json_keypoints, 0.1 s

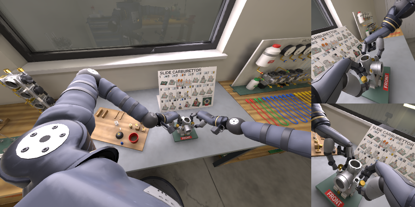R 516 30 86, -10 35 -93, 55 80 24, 18, tips 15 30 124, 24 65 125, 6 62 124, -9 41 56, -22 41 51. L 451 102 84, 17 -37 -91, -96 14 -24, 16, tips 17 -30 124, 24 -60 124, 6 -62 125, -9 -40 58, -22 -40 52. Base. Head 32 48. Camera 116 43 632, 56 36 -74, 54 -84 0
{"right": {"points": [528.0, -11.4, 197.6, 505.5, 14.9, 81.1, 526.3, 45.5, 90.2], "thumb": [14.8, 30.1, 123.7], "index": [24.1, 64.8, 124.8], "middle": [6.0, 61.7, 123.5], "ring": [-9.5, 40.7, 56.3], "little": [-22.2, 40.9, 51.0]}, "left": {"points": [430.4, 146.5, 193.4, 434.2, 104.2, 79.7, 468.6, 99.0, 88.4], "thumb": [16.7, -30.4, 123.7], "index": [23.9, -60.1, 124.1], "middle": [5.7, -62.4, 125.1], "ring": [-9.5, -40.5, 57.9], "little": [-21.8, -39.9, 52.4]}, "base": [0.0, 0.0, 0.000], "head": [0.566, 0.838]}

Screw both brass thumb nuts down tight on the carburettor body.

{"right": {"points": [543.7, -6.7, 196.4, 513.2, 9.5, 79.9, 521.7, 46.0, 89.1], "thumb": [15.2, 31.2, 123.3], "index": [24.2, 65.5, 124.8], "middle": [6.0, 62.7, 123.5], "ring": [-9.7, 41.5, 56.2], "little": [-21.9, 40.8, 50.9]}, "left": {"points": [415.1, 135.7, 193.2, 431.1, 97.0, 78.8, 471.0, 106.3, 89.0], "thumb": [16.3, -28.0, 123.1], "index": [23.9, -65.1, 124.1], "middle": [5.5, -66.1, 125.4], "ring": [-9.5, -40.5, 60.9], "little": [-21.8, -39.9, 54.5]}}
